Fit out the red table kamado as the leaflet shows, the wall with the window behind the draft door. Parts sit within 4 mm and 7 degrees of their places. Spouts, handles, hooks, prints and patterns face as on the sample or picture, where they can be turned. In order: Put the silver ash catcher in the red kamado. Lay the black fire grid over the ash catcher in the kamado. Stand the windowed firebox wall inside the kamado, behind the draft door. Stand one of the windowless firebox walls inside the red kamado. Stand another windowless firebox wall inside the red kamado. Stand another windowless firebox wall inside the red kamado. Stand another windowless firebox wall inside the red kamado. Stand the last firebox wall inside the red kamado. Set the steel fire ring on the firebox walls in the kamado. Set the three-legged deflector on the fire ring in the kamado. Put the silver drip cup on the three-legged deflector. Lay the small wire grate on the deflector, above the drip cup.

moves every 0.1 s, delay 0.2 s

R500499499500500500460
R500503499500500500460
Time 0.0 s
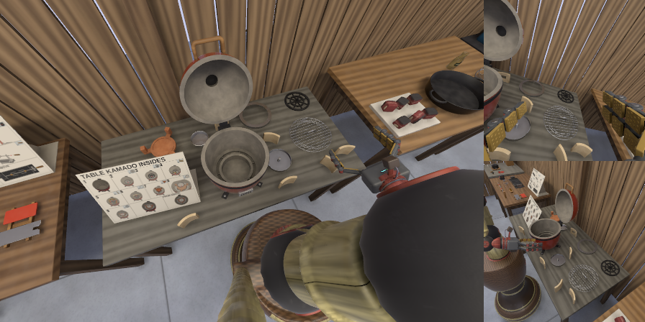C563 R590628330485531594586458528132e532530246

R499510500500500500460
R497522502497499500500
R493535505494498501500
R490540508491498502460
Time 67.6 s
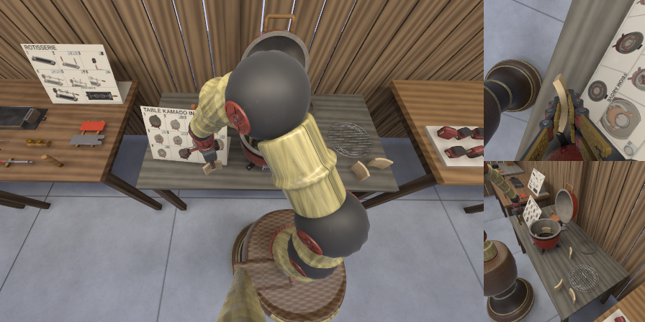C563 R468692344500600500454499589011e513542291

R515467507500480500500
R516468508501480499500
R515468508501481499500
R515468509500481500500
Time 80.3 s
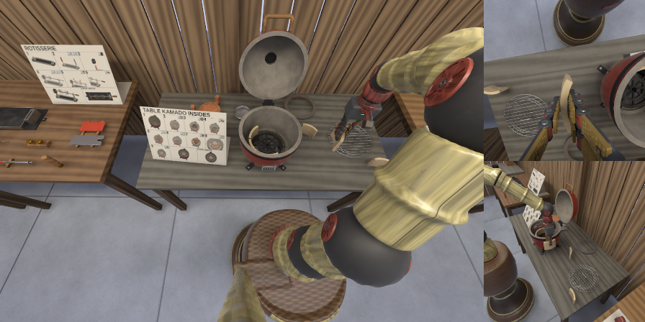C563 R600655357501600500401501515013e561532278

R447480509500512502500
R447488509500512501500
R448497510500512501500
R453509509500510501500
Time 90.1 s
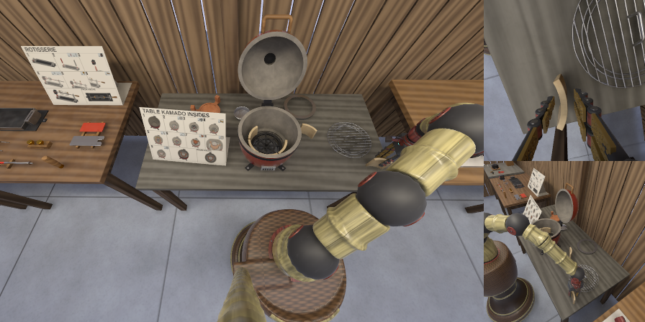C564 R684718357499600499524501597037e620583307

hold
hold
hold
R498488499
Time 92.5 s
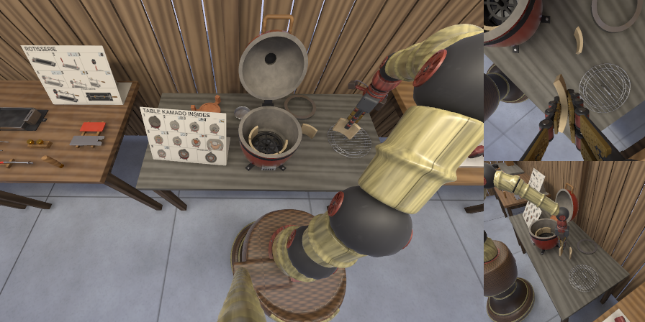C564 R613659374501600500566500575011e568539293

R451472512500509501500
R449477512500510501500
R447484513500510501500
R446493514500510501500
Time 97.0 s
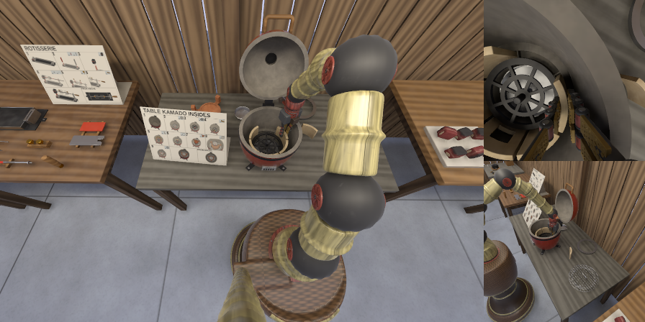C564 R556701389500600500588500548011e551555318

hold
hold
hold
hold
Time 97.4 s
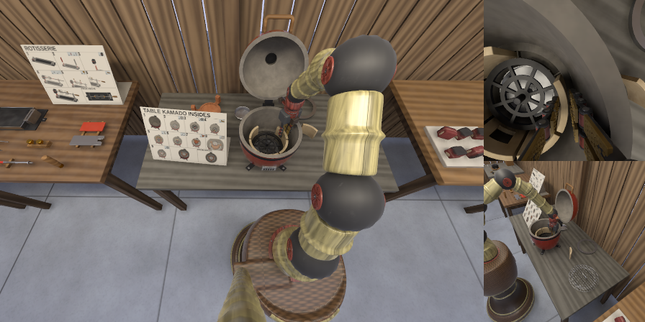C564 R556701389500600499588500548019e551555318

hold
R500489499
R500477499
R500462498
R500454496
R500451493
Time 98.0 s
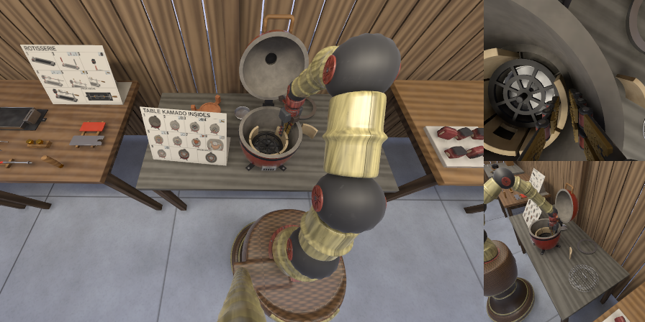C564 R555695389500600500588500548019e551551313

R499454488500499500519
R498461481500495500500
R499468474499491500500
R503478467499489500500
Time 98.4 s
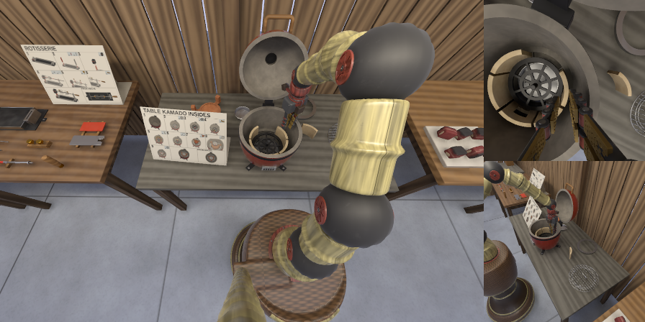C564 R555678386500600500588500548019e550543304

R508485465500487500500
R517493471500487500500
R526497480499488500500
R536500493499487500500
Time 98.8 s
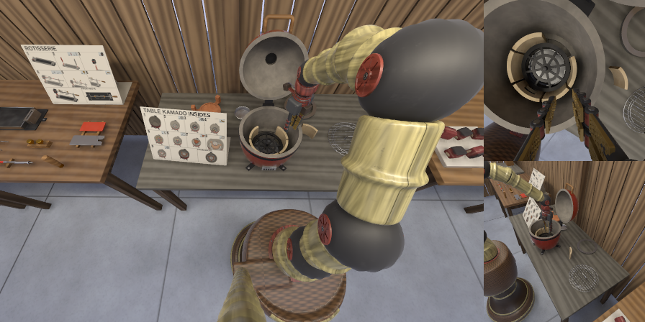C563 R557668372500600501577499563038e550535288

R543500505499485500500
R548501515499486500500
R549503520500488499500
R547506526500492499500
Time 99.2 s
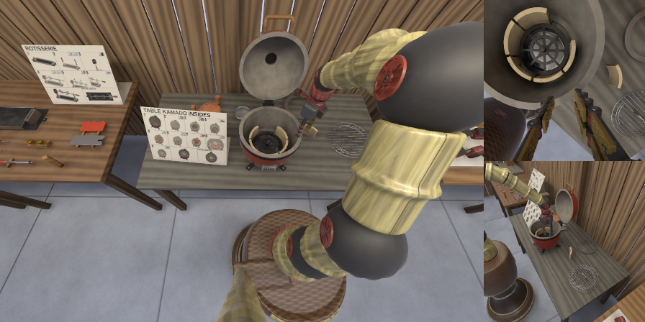C563 R572668371499600500563501578038e556537291

R543509529
R537513533
R531516534
R523522535
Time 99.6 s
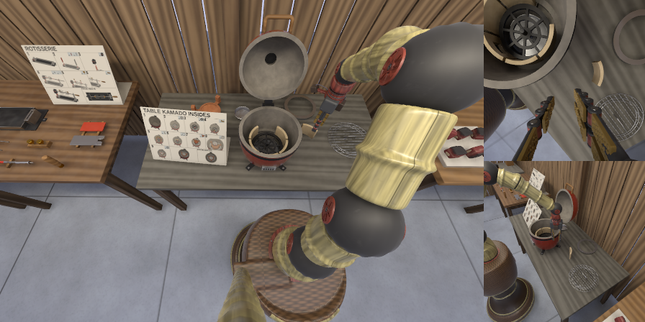C564 R591672382499600499556501583038e565544303

R515527536
R508533537
R502537536
R497541531
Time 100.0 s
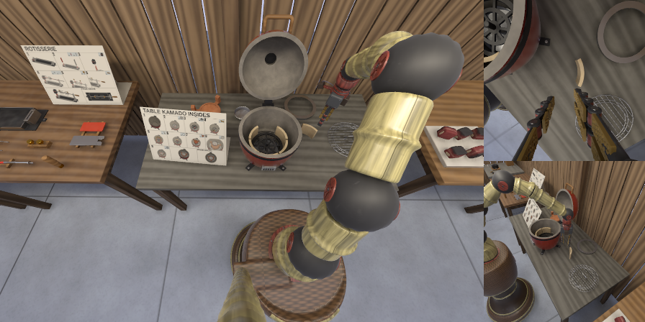C564 R601682397499600499556502583038e571557318

R495541524
R495534514
R496524505
R497511501
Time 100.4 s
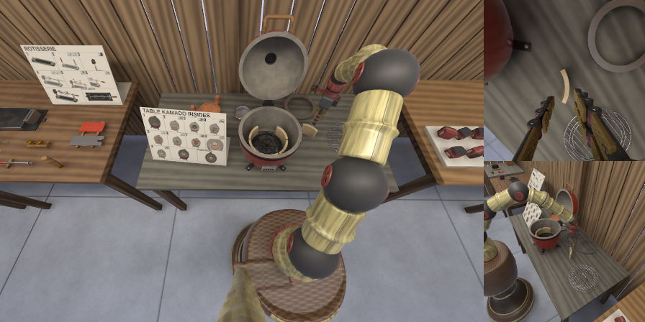C564 R601700409499600498556502583038e574570330

hold
R499498500
hold
hold
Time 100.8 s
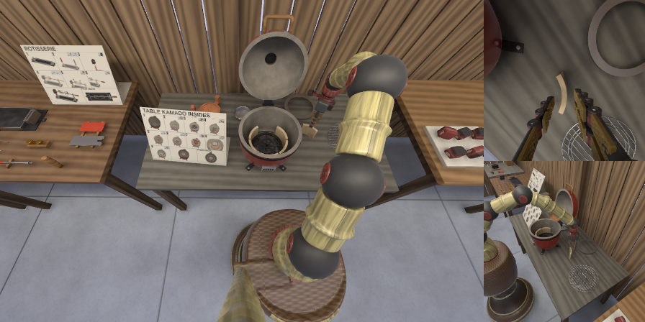C564 R600704410500600499556501583038e574572331

hold
R498498499
hold
R498498499
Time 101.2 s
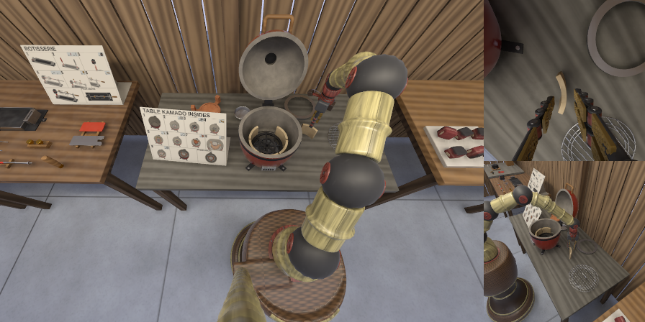C564 R600705410500600500556501583038e574572331

hold
hold
hold
R499506499
R500515499
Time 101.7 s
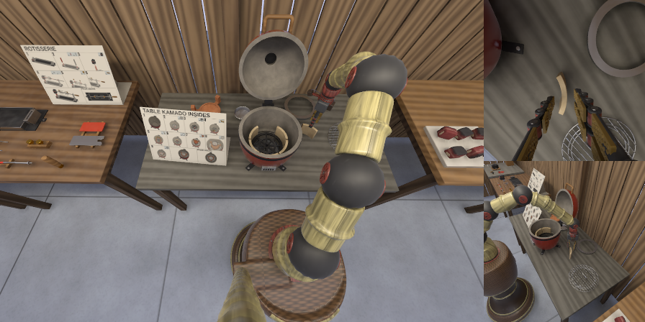C564 R600705410500600500556500583038e574572331

R499523498
R499525499501500500462
R499521499
R500515499
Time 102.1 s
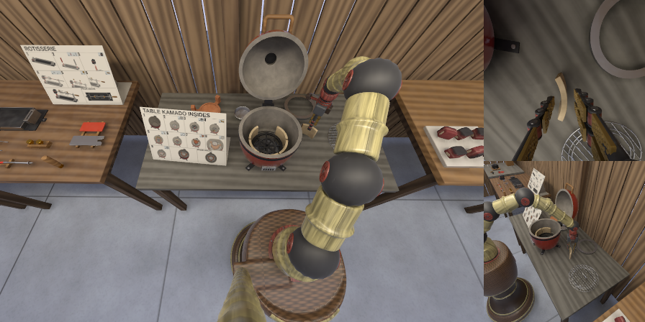C564 R600712410500600499556501583038e574575333

hold
R499501498
hold
hold
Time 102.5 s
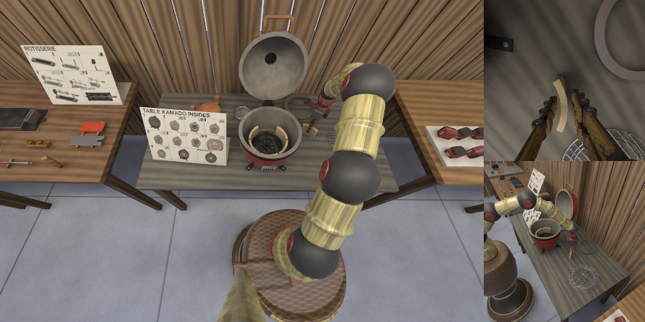C564 R600718410500600500556500583020e575580335

hold
hold
R499488499
R499476499
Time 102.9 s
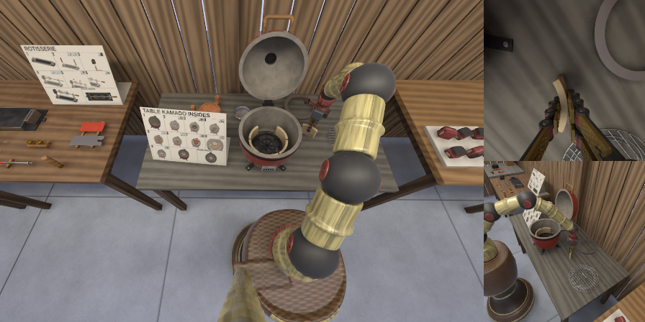C564 R600718410500600500556500583011e575580335

R499460499
R498451497499499500500
R498445496500497500500
R496445493500495500500
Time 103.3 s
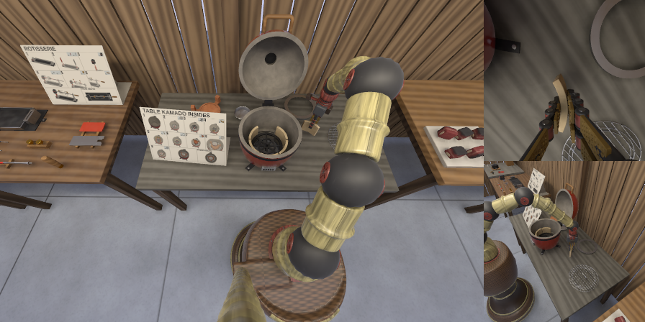C564 R600705410500600500555500583011e573571330

R495446489499493500500
R493446487499492500500
R490449483499492500500
R487451479500492500500
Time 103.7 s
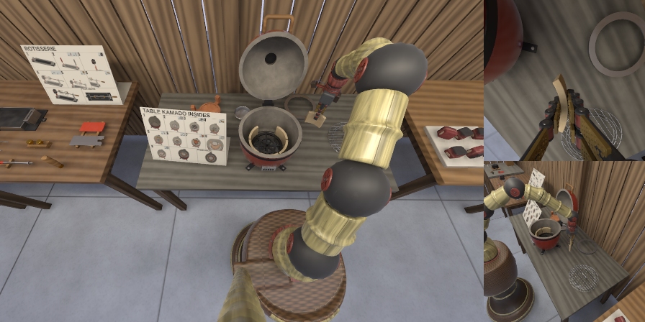C564 R598683406500600500547500588011e570558320

R484454475500491500500
R480457471499491500500
R474464469499492500500
R469470470499492500500
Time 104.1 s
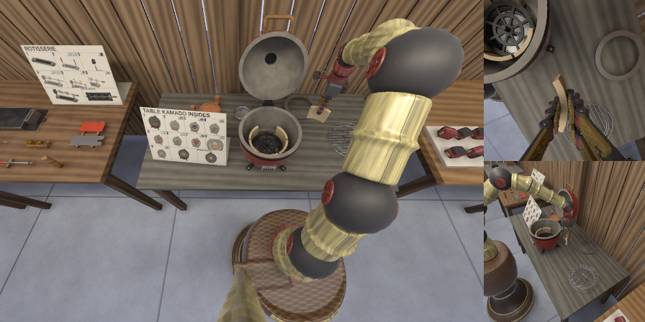C564 R591664396500600501536499593011e564546307

R463477476499492501500
R459482485499492501500
R454489497499492500500
R450494507500492500500
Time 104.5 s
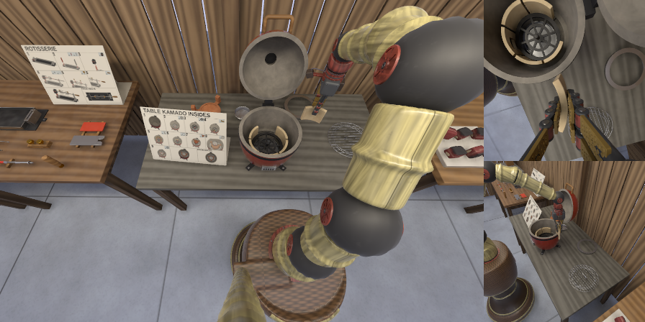C563 R577654387500600500525499597011e556538296

R449499514500491501500
R450503518500491501500
R452507519500492501500
R454511518500493501500
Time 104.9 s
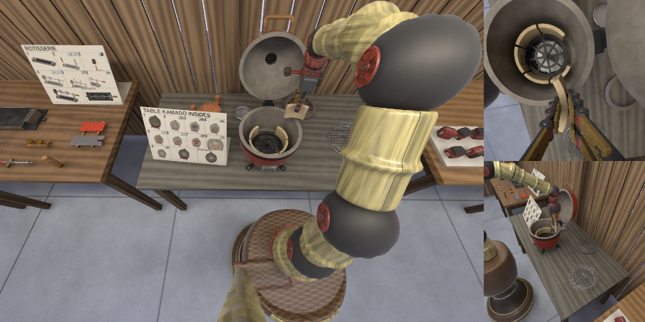C564 R556654392501600500512500599011e550539298

R459518516501494501500
R467525513501496501500
R478534508
R487537505501499501500
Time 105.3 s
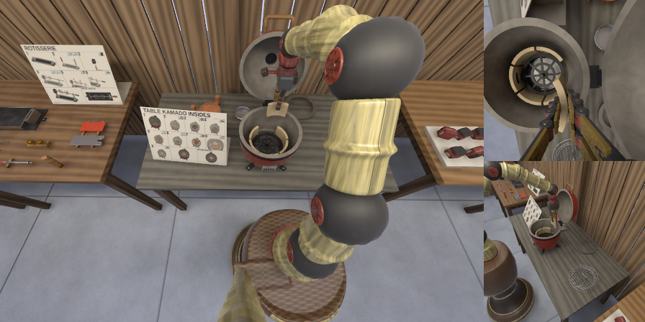C564 R539662399501600499504500600011e544544307

R495533501
R499523499
R501511498
Re499502510
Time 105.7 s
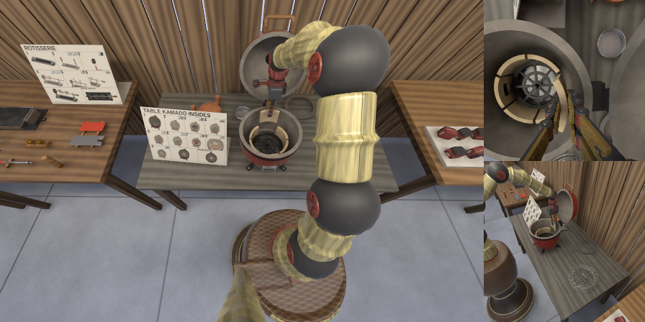C564 R535676401500600500503500600011e542549313

hold
hold
R502506499
R504515499
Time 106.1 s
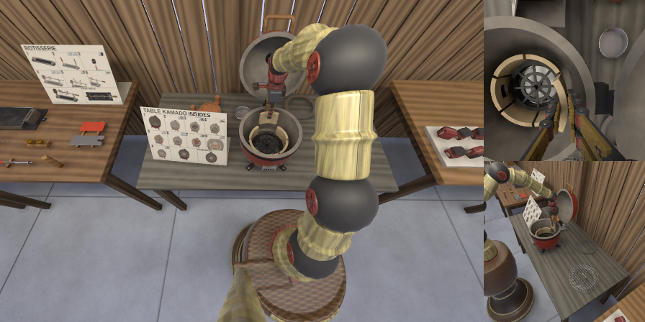C564 R535677401500600500503500600011e542549314

R503527499500501500500
R502534499
R501535499500500500500
R501529499
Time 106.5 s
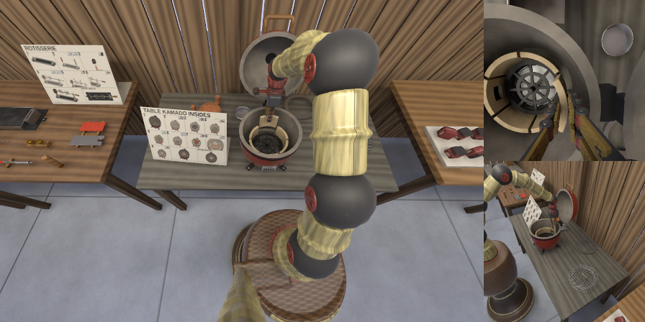C564 R536688401500600500503500600011e541554319

R501520498
R501513498
R501505499
hold
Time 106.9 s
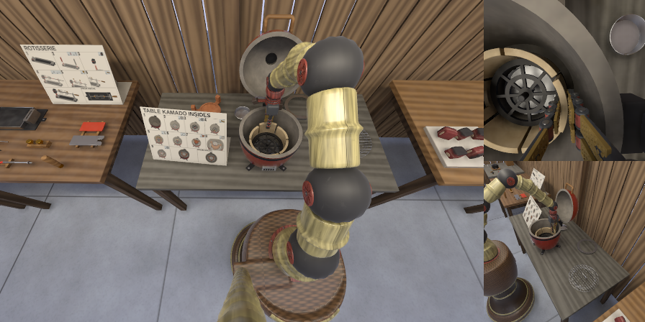C564 R536699401500600500503500600011e541559323

R501497499
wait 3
R502498499
hold
R502498499
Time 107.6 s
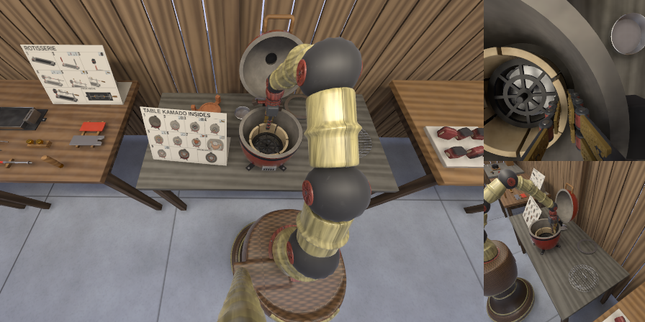C564 R536699401500600500503500600011e541559323

hold
hold
R502501499
R502504499
hold
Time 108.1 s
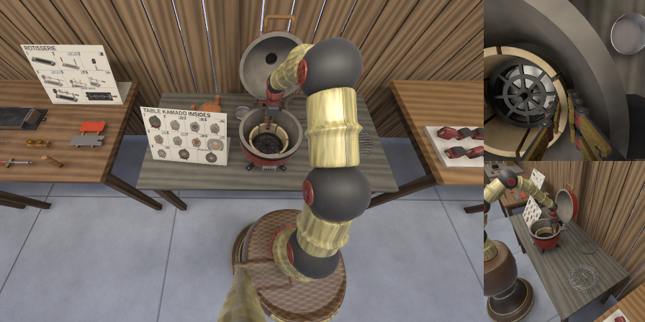C564 R536699401500600500503500600011e542559323

R501501498500500500510
R501499498500500500508
hold
hold
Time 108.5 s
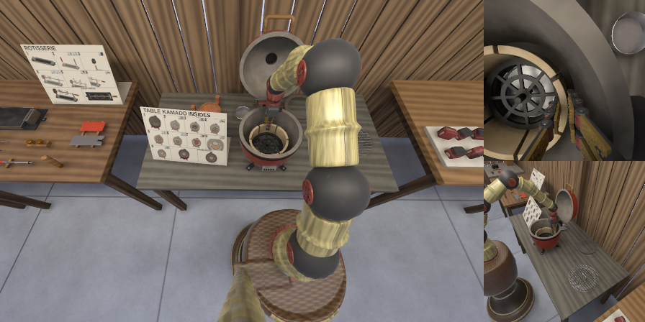C564 R536701401499600500503500600011e542560324

hold
hold
hold
hold
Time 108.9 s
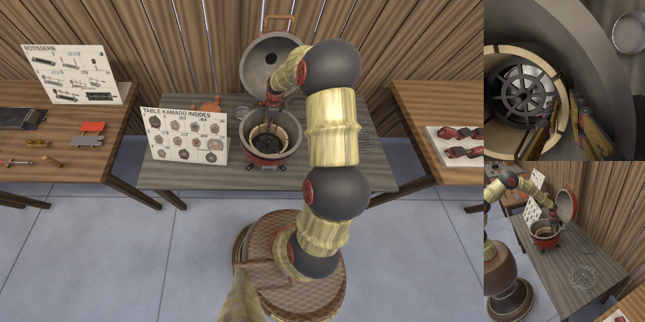C564 R536701401500600500503500600019e542560324

R501488499
R501476499
R503461498
R506454494500500500529
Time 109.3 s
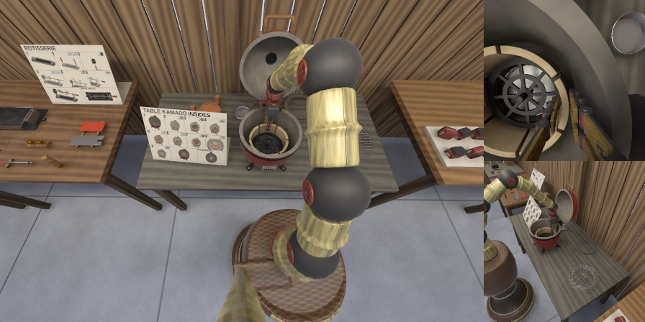C564 R536696400500600500503500600019e542557322

R513450490500499500500
R521452485499498500500
R530457484499498500500
R537465484499498500500
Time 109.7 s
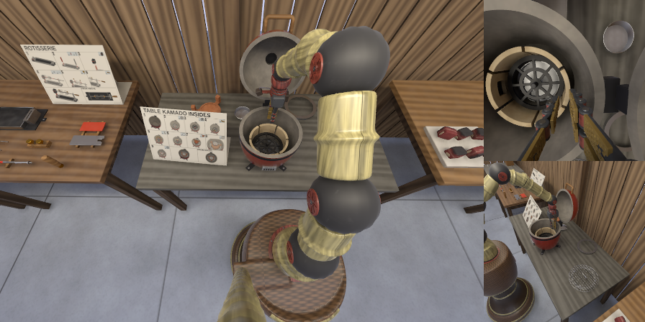C564 R541677397500600501502499600019e545547311

R542477486499497500500
R547486489499496500500
R552497493500496499500
R554505496500496499500
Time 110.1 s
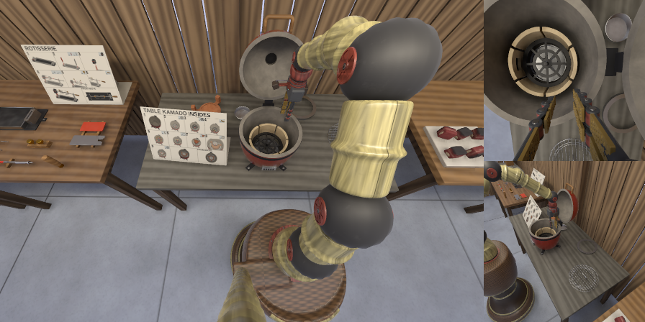C564 R558667392499600500497500600043e551542303

R552513502499496499500
R549517509500497499500
R544523517500497499500
R540526522500496499500
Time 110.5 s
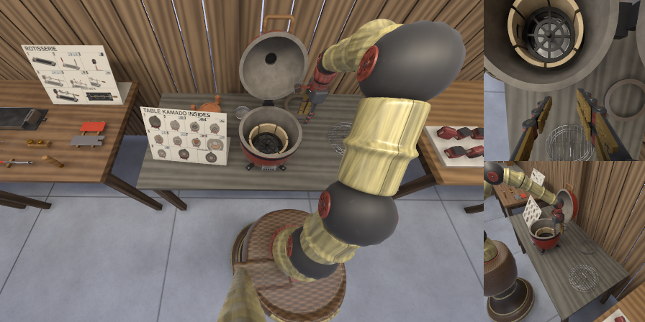C563 R577670392499600500492500600048e557544305

R533529529500496499500
R527529534501496499500
R521530538501496499500
R516531541501496499500
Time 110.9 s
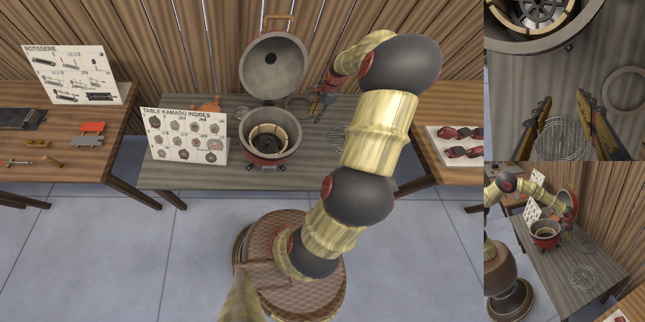C564 R594683404499600499486501599048e568557320

R512532543501496499500
R510532543502497499500
R507533542502497499500
R505533542502497500500
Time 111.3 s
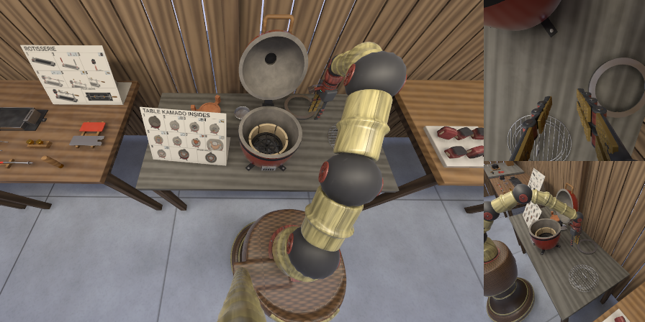C564 R600695419500600499481501598048e572571332

R502534539501498500500
R501534533
R499530520
R498522509
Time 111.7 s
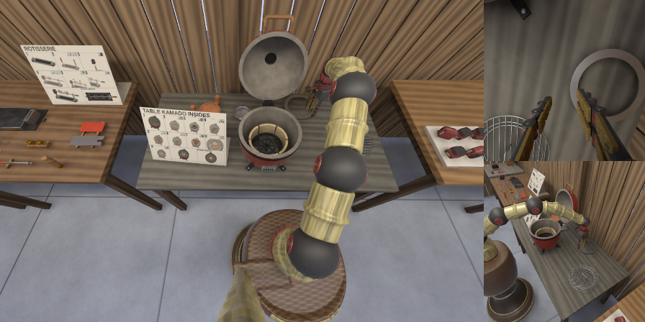C564 R603712438499600498478501598048e576598347

R497510502
hold
R498499499
hold
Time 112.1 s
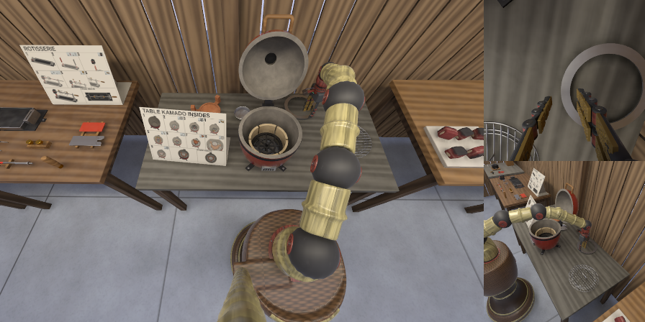C564 R603718440500600500478500598048e576604349

hold
hold
R498497499
R497497499
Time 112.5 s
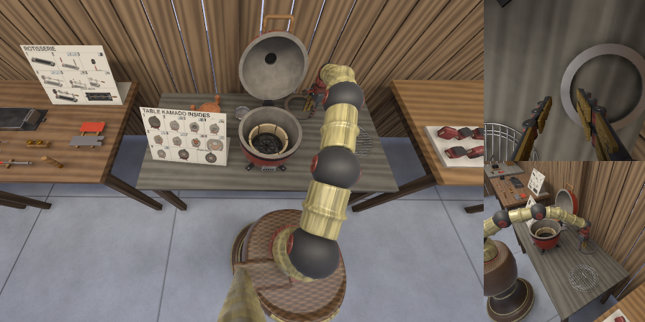C564 R603718440500600500478500598048e576604349

R498498498500499500500
hold
hold
R499498499
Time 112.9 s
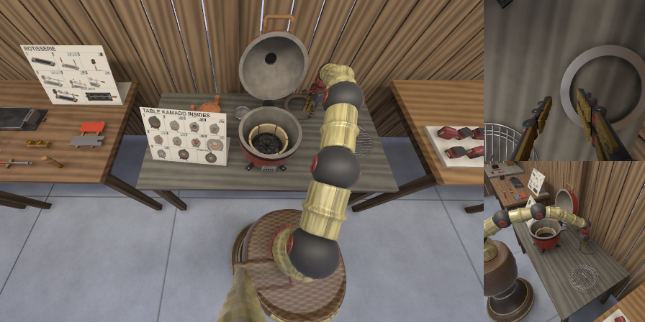C564 R603718440500600500477500597048e576604349

R499502500
R499510500
R499518500
R499522500
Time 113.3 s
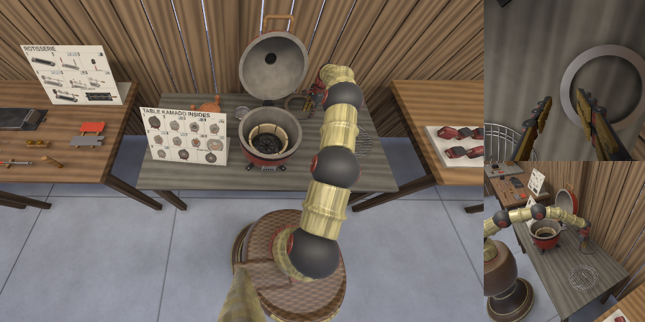C564 R603721441500600499477500597048e576606350

R499521499501500499460
R499517499501500499460
R499510499501500500460
R499504499
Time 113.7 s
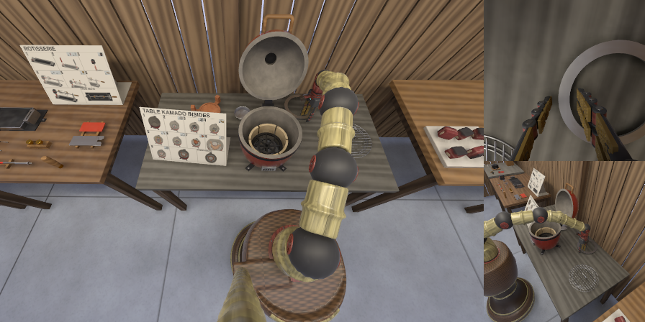C564 R603729441500600500477500597048e576611351

hold
R499505499501500500460
R499505499501500500460
hold
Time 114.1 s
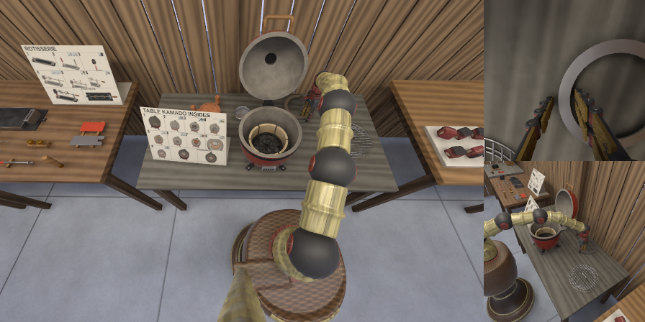C564 R603730442500600499477501597038e576613352

hold
R498504498
hold
hold
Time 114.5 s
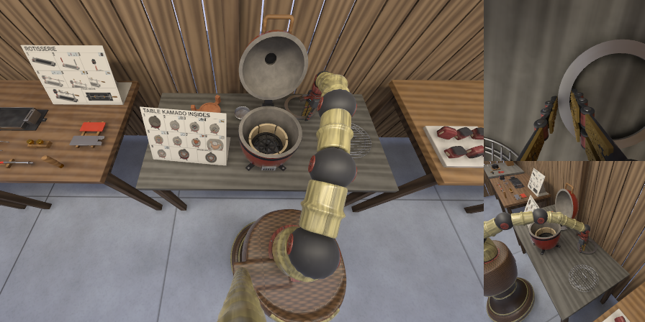C564 R603730442500600500477500597023e576613352

R498494498
R498482497
R498462495
R499446492
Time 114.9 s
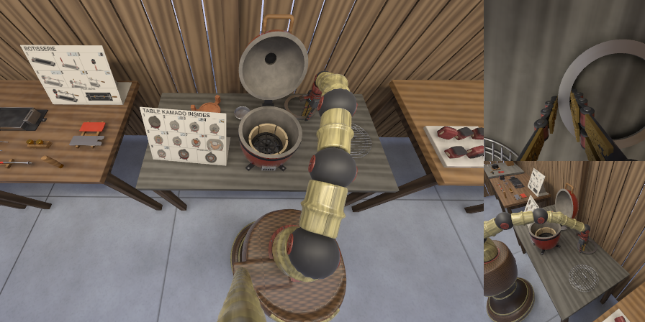C564 R602729440500600499477501597023e576611350

R499443481501499500500
R500450470501498501500
R502458462501498501500
R505463458500498500500
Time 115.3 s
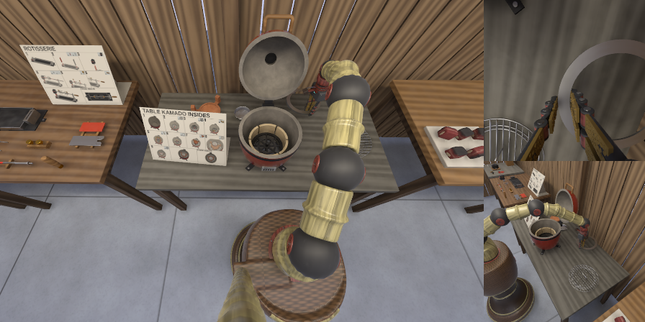C564 R602711435501600499476501597023e575596346

R507465456500497500500
R508464457500497500500
R508463457500497501500
R507463458500497500500
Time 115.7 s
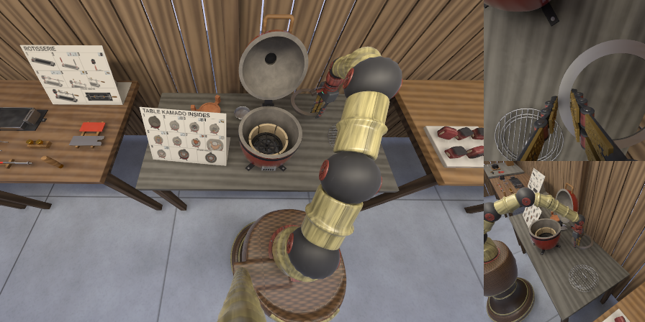C564 R605694415500600500472500596023e575571330

R504462457501497500500
R500462457501497500500
R495462457500497501500
R489464458500497501500
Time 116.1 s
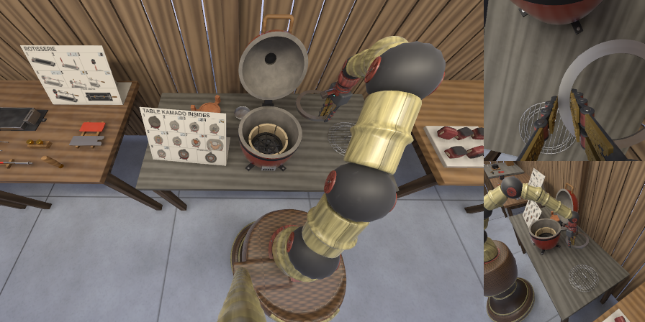C564 R606682400501600500468500595023e573559319

R482467461500497500500
R475469463500497500500
R467473466500497501500
R460477468500497501500
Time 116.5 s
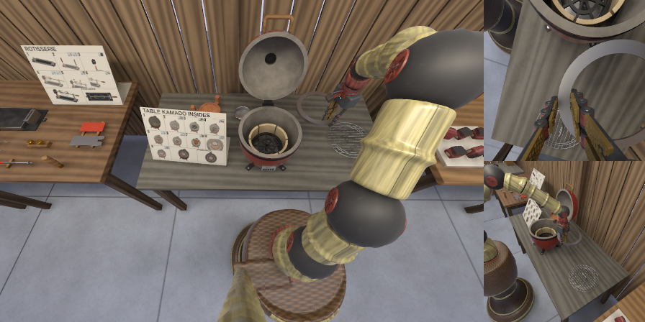C564 R599667381501600500463501593023e566542299

R455481471500497501500
R452485475501497501500
R450490477501497501500
R449493479500497501500
